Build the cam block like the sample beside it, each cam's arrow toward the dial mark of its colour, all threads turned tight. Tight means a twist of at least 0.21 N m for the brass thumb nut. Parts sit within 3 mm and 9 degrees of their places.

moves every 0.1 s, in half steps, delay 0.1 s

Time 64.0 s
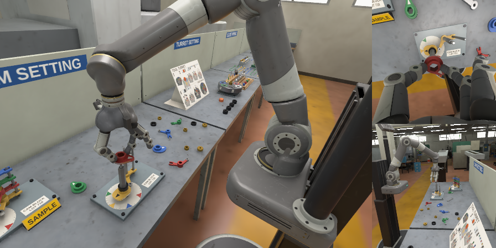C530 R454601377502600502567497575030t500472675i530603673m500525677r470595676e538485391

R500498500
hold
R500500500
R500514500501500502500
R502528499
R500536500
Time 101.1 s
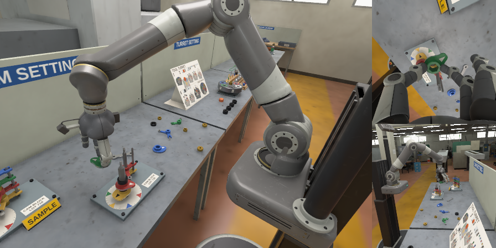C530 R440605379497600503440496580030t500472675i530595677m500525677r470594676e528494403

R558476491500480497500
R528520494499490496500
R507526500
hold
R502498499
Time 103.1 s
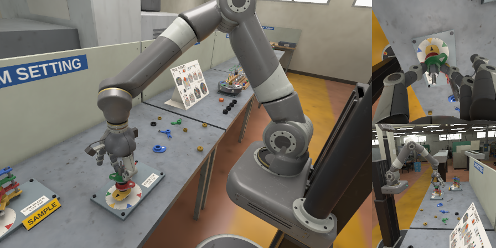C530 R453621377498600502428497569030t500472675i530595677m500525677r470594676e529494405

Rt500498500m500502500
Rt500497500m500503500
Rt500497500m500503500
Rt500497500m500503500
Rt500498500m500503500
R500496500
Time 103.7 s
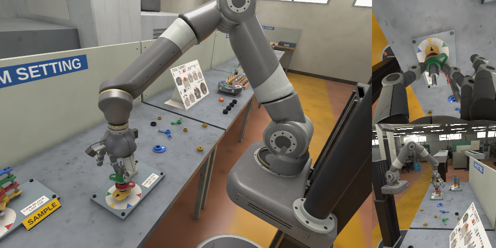C530 R453622377498600502428497569037t500468676i530595677m500528677r470594676e529494405

R500474500m500503501
R500448500t500503500i500530480m500500501r500530480
R502422506i500529482m500496500r500529482
R503408518t500502500i500525483m500498500r500525483
R504414545t500504499i500508494m500494499r500508494e550476502
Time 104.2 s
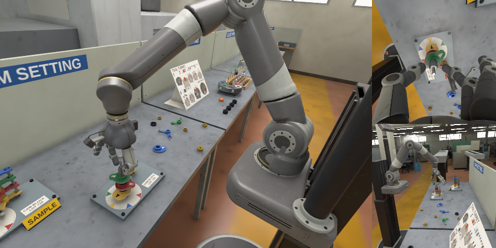C530 R454611378497600502428497569038t500468676i530616664m500529678r470616664e535490403

R507436575t500509498i500495504m500487497r500497502
R510472601499502498500t500502500i500500499m500498500r500501499
R511504613t500498501i500502498m500505502
R512524617m500508502
R511530620
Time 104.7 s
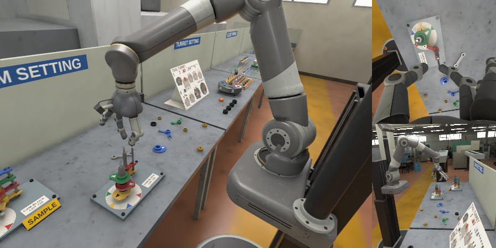C530 R456598399497600501428497570028t500473675i530622659m500524677r470623658e546486407

R512530617500502497500r500501499e502522552
R512532617
R512532617
R513530616
R513530616
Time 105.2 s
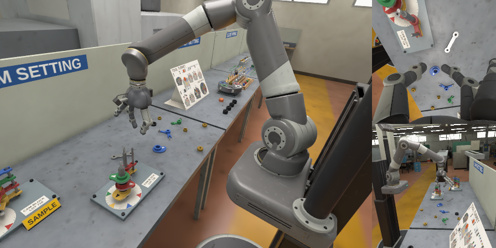C530 R459607432499600501429499570035t500470676i530625657m500528678r470625657e547492420

R512530617
R512532617500502500500e501540554
R512530614e500544556
R512530617e499546551
R512530617e495550549
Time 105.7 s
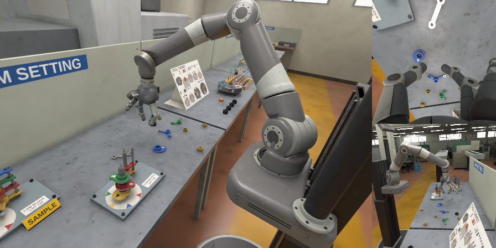C530 R462615464499600500429500571035t500470676i530625657m500528678r470625657e546502435

R511532615e493554546
R512532617e490558546
R511530615502502499500e489564544
R512530617
R511532615
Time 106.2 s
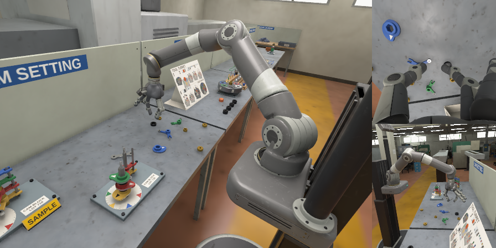C530 R465624496500600500430500571035t500470676i530625657m500528678r470625657e544519448

R511530613
R509526594
R506520576
R505518569
R505524552
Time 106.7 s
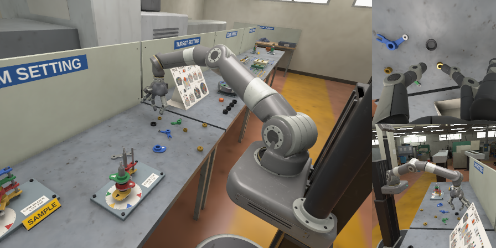C530 R469631524500600500430500571035t500470676i530625657m500528678r470625657e537541456

R503532533
R499522516
R498508504
R498500501500502500500
hold
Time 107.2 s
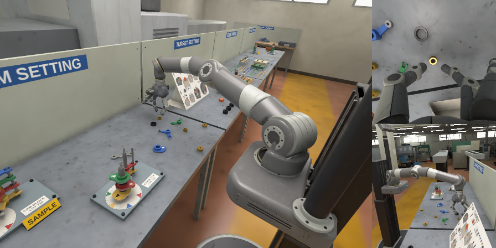C530 R469637532500600500430500571035t500470676i530625657m500528678r470625657e532554457

R500500500
hold
hold
R500512500
R502528499
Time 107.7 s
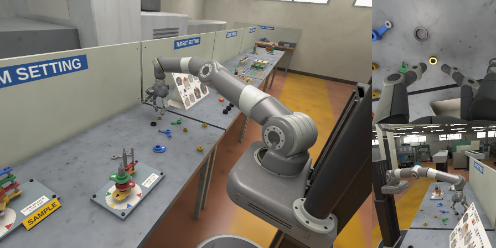C530 R469637532500600500430500572035t500470676i530625657m500528678r470625657e532554457

R502538499
R502538499t500502500m500498500
R502534499t500511500m500489500
R500524500t500512500m500488500
R500512500t500505500m500496500
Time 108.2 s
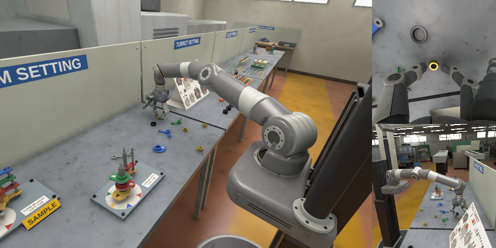C530 R469646532500600500430500572030t500472676i530625657m500526678r470625657e532558458

R500504500t500502499i500498502m500496498r500498502
Rt500504497i500493506m500491496r500493506
Rt500506497i500493506m500488495
Ri500492506m500490497r500492506
Rt500507498i500492506m500489497r500492506
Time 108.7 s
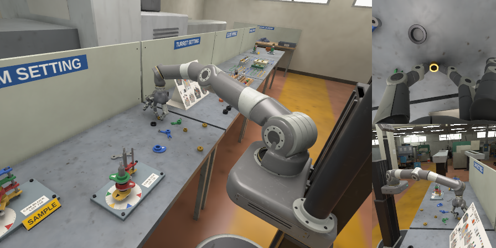C530 R469648532500600500430500572020t500477675i530620661m500521677r470620661e532559458

Ri500492506r500492506
Ri500492505r500492505
Ri500492505r500492505
Ri500492505r500492505
Ri500492505r500492505
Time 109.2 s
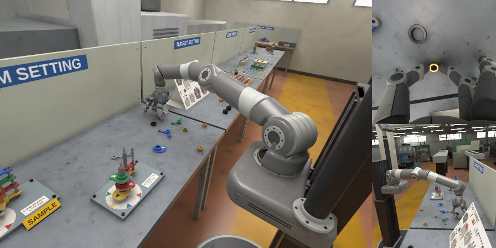C530 R470648532500600500430500572020t500477675i530608669m500520678r470608670e532559458

R500496500i500492504r500492504
R500490500
R499482498
R499476496i500496502r500496501
R497472477
